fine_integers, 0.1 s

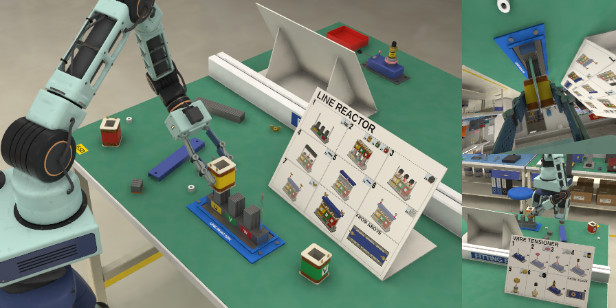R 453 70 129, 18 -80 -57, 98 22 0, 55. Base. Camera -105 -1092 1165, 36 71 -61, 89 -45 0
45300,7003,12888,14254,17843,-7441,5536,0,0,0

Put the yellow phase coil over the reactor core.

45307,6990,12475,14252,17822,-7442,3609,0,0,0
